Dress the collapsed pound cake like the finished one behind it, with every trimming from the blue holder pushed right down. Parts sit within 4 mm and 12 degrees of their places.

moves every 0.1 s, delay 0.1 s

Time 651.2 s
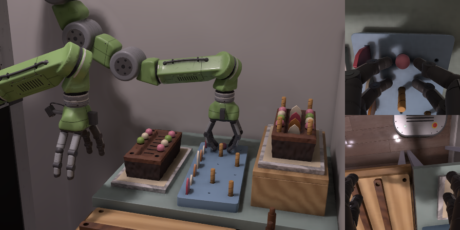C519 R443619508500600500536500593126t518426647i518574647m482574647r482426647e369574522 L540637576500600500597500477031t518523647i518477647m482477646r482523647e466576598

hold
hold
hold
L498499500
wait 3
Lt500494500i500506500m500505500r500494500
Li500511500m500511500r500489500
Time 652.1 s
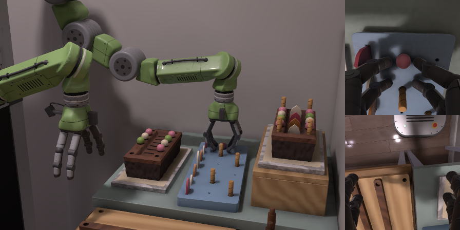C519 R443619508500600500536500593126t518426647i518574647m482574647r482426647e369574522 L540637576500600500597500477031t518523647i518477647m482477646r482523647e465576598

Lt500494500i500507500r500494500
Lt500494500i500506500m500505500r500494500
Lt500497499i500503499m500501499r500497499
L499499501t500494497i500509496m500505497r500492497
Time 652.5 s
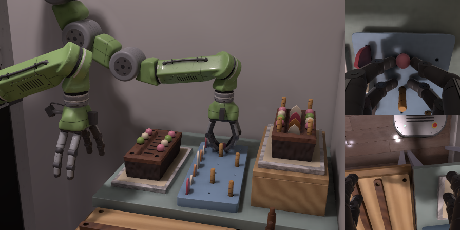C519 R443619508500600500536500593126t518426647i518574647m482574647r482426647e369574522 L540637576500600500597500477019t518518647i518483647m482486647r482515647e465576598

L499493501t500494497i500511496m500506497r500492497
L500483501t500493497i500511496m500506498r500493497
L496474498r500496499
L486471493t500493498
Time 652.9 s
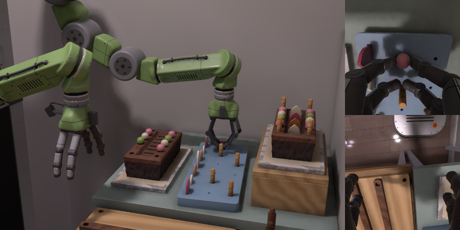C519 R443619508500600500536500593126t518426647i518574647m482574647r482426647e369574522 L540634576500600500597500477016t518517647i518484647m482491644r482507644e466575598

L474471486r500499500
L463472479499501500500
L455473475
L449474472500501500500
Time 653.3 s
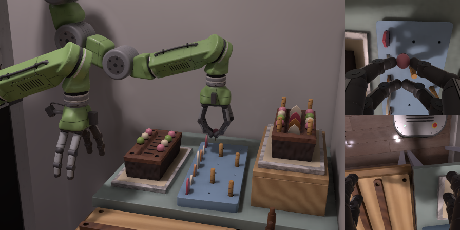C519 R443619508500600500536500593126t518426647i518574647m482574647r482426647e369574522 L531623571501600500597499477016t518517647i518484647m482492644r482506644e459575597

L445476470500502500500
L442479470
L440485471
L439492473500501502500
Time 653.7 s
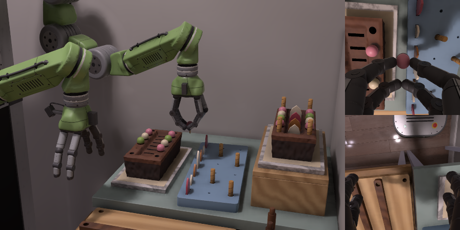C519 R443619508500600500536500593126t518426647i518574647m482574647r482426647e369574522 L506612558503600499597497475016t518517647i518484647m482492644r482506644e440573596

L439499475500502502500
L441505477500502502500
L449509481
L458510485500501502500
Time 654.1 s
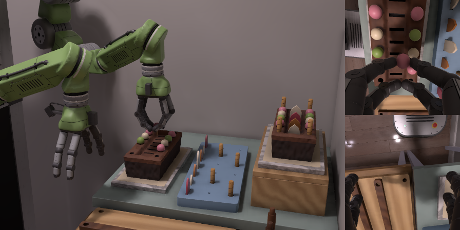C519 R443619508500600500536500593126t518426647i518574647m482574647r482426647e369574522 L485611549502600500596498473016t518517647i518484647m482492644r482506644e430573598

L472510491
L487510496
L496508499
hold
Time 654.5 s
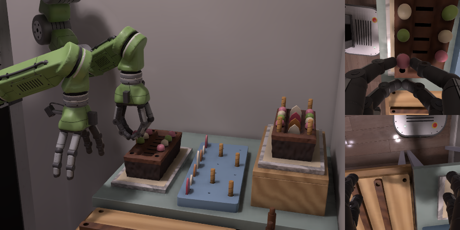C519 R443619508500600500536500593126t518426647i518574647m482574647r482426647e369574522 L473615545501600500596499472016t518517647i518484647m482492644r482506644e424575601

hold
hold
L499501501
L500503501
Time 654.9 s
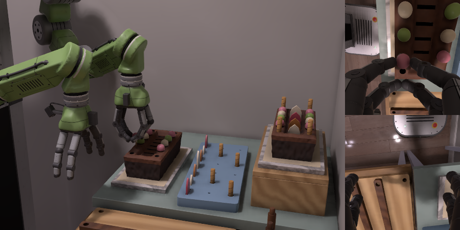C519 R443619508500600500536500593126t518426647i518574647m482574647r482426647e369574522 L473616544500600500596500472016t518517647i518484647m482492644r482506644e424575601

L500505501
L499506500
L499510500
L499512501
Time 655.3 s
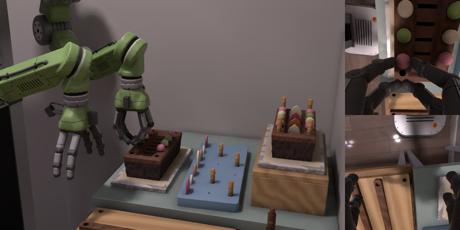C519 R443619508500600500536500593126t518426647i518574647m482574647r482426647e369574522 L473619544500600500596500472016t518517647i518484647m482492644r482506644e424576601

L499512501
L499508500
L499504500
L499501501
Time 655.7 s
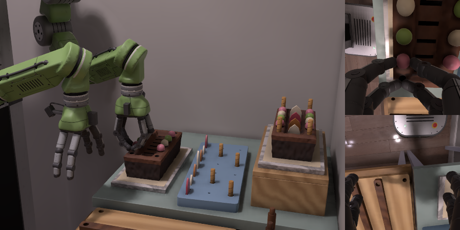C519 R443619508500600500536500593126t518426647i518574647m482574647r482426647e369574522 L473623544500600500596500472016t518517647i518484647m482492644r482506644e424579601

hold
hold
Le500490501
Le500490501
hold
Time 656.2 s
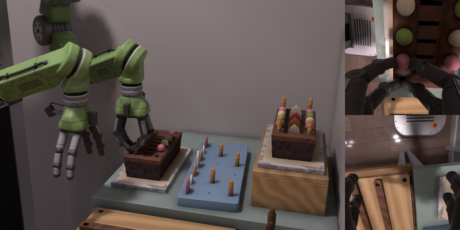C519 R443619508500600500536500593126t518426647i518574647m482574647r482426647e369574522 L473623544500600500596500472016t518517647i518484647m482492644r482506644e424578601

hold
Lt500496499i500505499m500501500
Lt500499500i500501500m500501500r500499500
Lt500501500i500499500m500499500r500501500
Lt500502500i500498500m500498500r500502500
Lt500502500i500498500m500497500r500503500
Lt500503500i500497500m500496500r500504500
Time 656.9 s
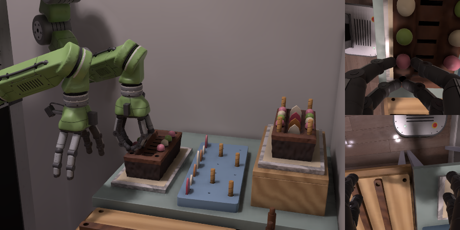C519 R443619508500600500536500593126t518426647i518574647m482574647r482426647e369574522 L473623544500600500596500472021t518519647i518482647m482490644r482508644e424577602

Lt500506499i500494499m500490501r500512501
Lt500504500i500495500m500489502r500513502
Lt500502500m500491502r500511502
Lm500494501
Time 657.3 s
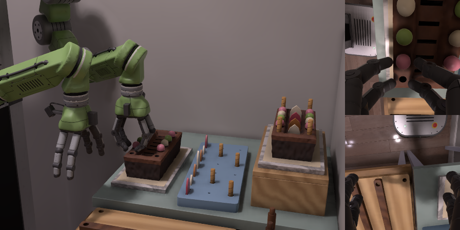C519 R443619508500600500536500593126t518426647i518574647m482574647r482426647e369574522 L473623544500600500596500472030t518524647i518477647m482481645r482519646e424577602

L499495501m500497501
L499488501
L499482500r500501500
L500479500
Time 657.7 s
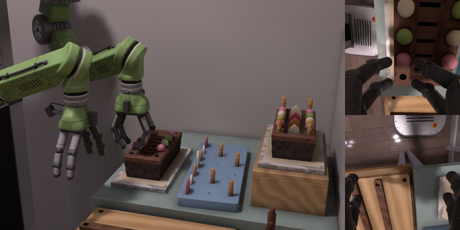C519 R443619508500600500536500593126t518426647i518574647m482574647r482426647e369574522 L473620545500600500596500472031t518524647i518477647m482477647r482522646e424576602

L500482500
hold
hold
hold
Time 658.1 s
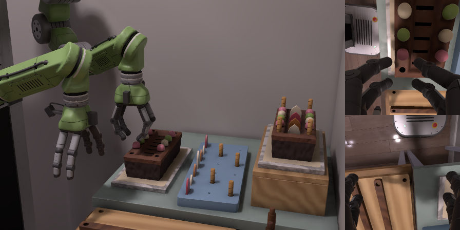C519 R443619508500600500536500593126t518426647i518574647m482574647r482426647e369574522 L473615544500600500596500472031t518524647i518477647m482477647r482523646e424572601

hold
L510501494496500501500t500494500i500506500m500505500r500496501
L522503486492499502500
L534506479489499503500t500494500i500506500m500505500r500495500
L541508474487498504500t500495500i500505500m500505500r500494500
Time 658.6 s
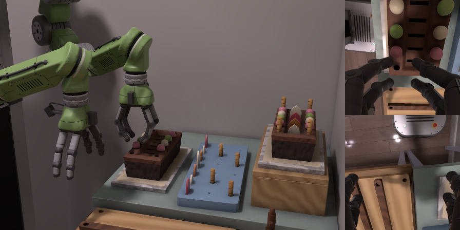C519 R443619508500600500536500593126t518426647i518574647m482574647r482426647e369574522 L477616542499600494596500472023t518519647i518480647m482480647r482521647e427573599

L546509471486498504500t500497499i500504499m500503499r500495499
L548509471485498503500t500493498i500509497m500509497r500490497
L547509472485498502500t500498499i500502499m500501499r500498499
L544509475485498502500t500500501i500499501m500500501r500500501
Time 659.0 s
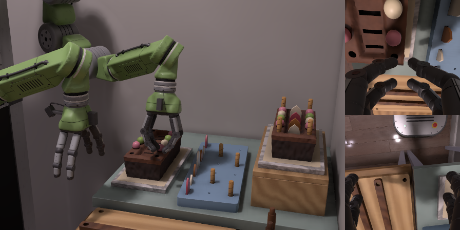C519 R443619507500600500536500593126t518426647i518574647m482574647r482426647e369574522 L495620529492597476597502475011t518514646i518486646m482485646r482514646e441574591

L537508479487498502500t500502501
L528506484489498501500
L515502491
L505500497497499499500
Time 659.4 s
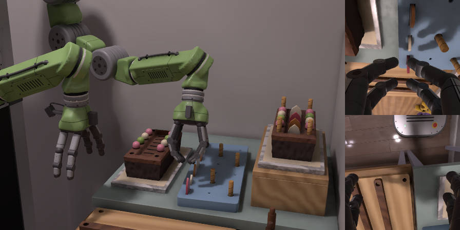C519 R443619508500600500536500593126t518426647i518574647m482574647r482426647e369574522 L512623519489590459597501477012t518514647i518486647m482485647r482514647e454573587

hold
hold
L499510501
L499520502
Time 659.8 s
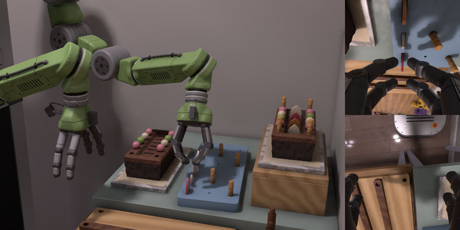C519 R443619508500600500536500593126t518426647i518574647m482574647r482426647e369574522 L512623519490590457597500478012t518514647i518486647m482485647r482514647e454574587

L499524502
L499520501
L499513500
L499507500
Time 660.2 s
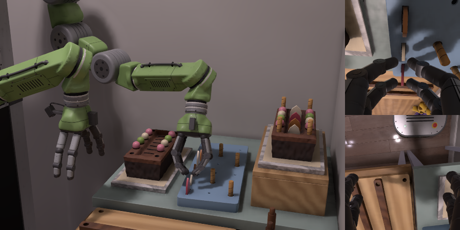C519 R443619508500600500536500593126t518426647i518574647m482574647r482426647e369574522 L512632519490590457597500477012t518514647i518486647m482485647r482514647e453576587

L499503500
hold
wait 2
L499499501t500495500i500506500m500505500r500494500
hold
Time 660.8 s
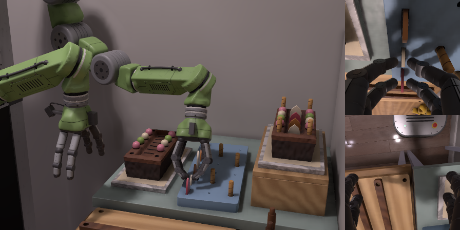C519 R443619508500600500536500593126t518426647i518574647m482574647r482426647e369574522 L512634519490590457597500478012t518514647i518486647m482485647r482514647e453577587

Lt500495500i500506500m500505500r500494500
Lt500495500i500506500m500505500r500494500
L500493501t500499500i500501500m500505500
L500482501500501500500i500501499m500505500
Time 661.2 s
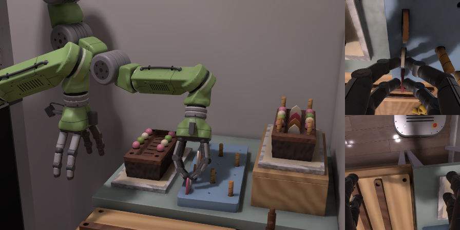C519 R443619508500600500536500593126t518426647i518574647m482574647r482426647e369574522 L512634519490590457597500478002t518509647i518491648m482491647r482508647e453577587

L498474501500498500500t500495498i500508497m500505498r500494497
L494471504500492500500t500491496i500513494m500509495r500489494
L488472507500484500500t500490496i500515494m500511494r500487493
L483474510500476500500t500490496
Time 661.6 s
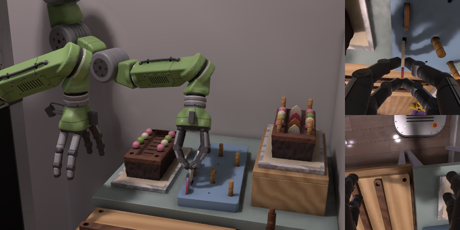C519 R443619507500600500536500593126t518426647i518574647m482574647r482426647e369574522 L512625520492590457598500482001t518508647i518492647m482493647r482505647e452575588

L479476512500470500500i500514494
L478479514500467500500
L477482515500465500500
L476485516499464501500
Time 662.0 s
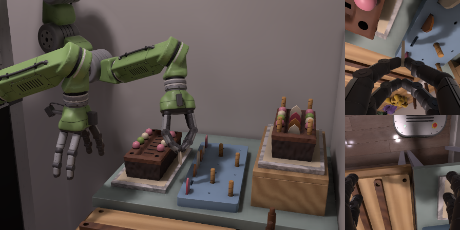C519 R443619508500600500536500593126t518426647i518574647m482574647r482426647e369574522 L505615524510590458598499522000t518508647i518492647m482493646r482505646e438577595

L474488516499464501500
L473493517500464501500
L473497517500464500500
L474502517500465500500
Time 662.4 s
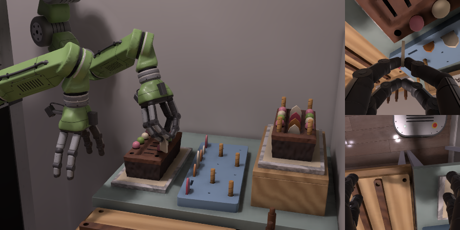C519 R443619508500600500536500593126t518426647i518574647m482574647r482426647e369574522 L495610531530590467574500567000t518508647i518492647m482493646r482505646e424578603

L477506515500468501500
L481511513500472501500
L487513510500480500500
L493512505500490500500
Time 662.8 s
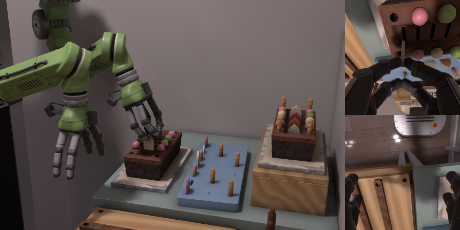C519 R443619508500600500536500593126t518426647i518574647m482574647r482426647e369574522 L485613539542590485533500594000t518508647i518492647m482493646r482505646e417578609

L498508501
hold
hold
hold
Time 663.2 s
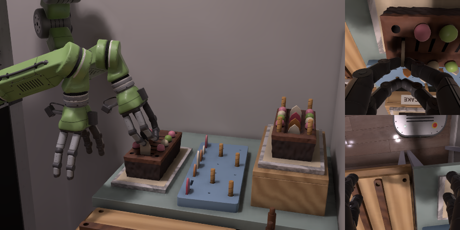C519 R443619508500600500536500593126t518426647i518574647m482574647r482426647e369574522 L484616539542590487528500596000t518508647i518492647m482493646r482505646e416578609

L499501501
L500503500
L500504500
L499505500
L499507501
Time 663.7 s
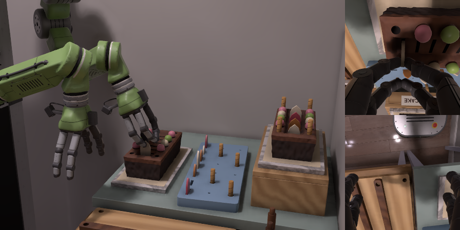C519 R443619508500600500536500593126t518426647i518574647m482574647r482426647e369574522 L485617539542590487528500596000t518508647i518492647m482493646r482505646e416579609

L499509501
L499510500
L499509500
hold
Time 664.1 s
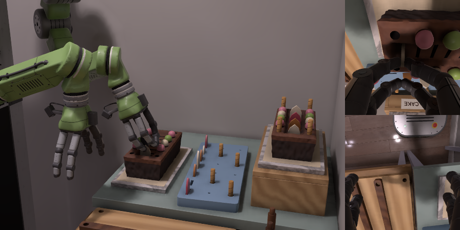C519 R443619508500600500536500593126t518426647i518574647m482574647r482426647e369574522 L484621539542590487528500596000t518508647i518492647m482493646r482505646e416580610

L500501501
hold
hold
Lt500493497i500511496m500508496r500491496
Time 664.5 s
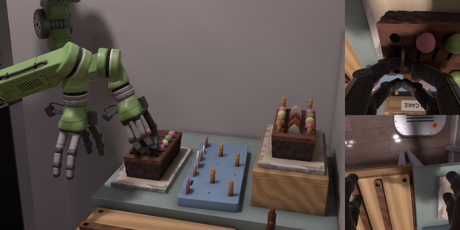C519 R443619508500600500536500593126t518426647i518574647m482574647r482426647e369574522 L484622539542590487528500596001t518509647i518491648m482493646r482505647e416580610

Lt500498499i500504499m500503499r500497499
Lt500501500i500499500m500499500r500501500
Lt500501500i500499500m500499500r500501500
Lt500502500i500498500m500498500r500502500
Lt500502500i500498500m500498500r500502500
Lt500505500i500495500m500495500r500507500
Lt500504499i500496499r500507500
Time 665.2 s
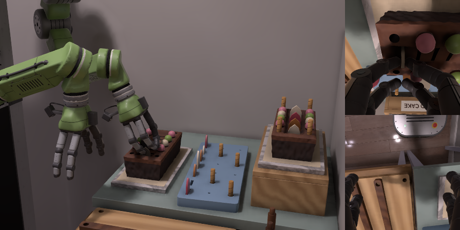C519 R443619508500600500536500593126t518426647i518574647m482574647r482426647e369574522 L484622539542590487528500596005t518511647i518489648m482491647r482507647e416580610

hold
Lm500498500
L499498500
L499490500
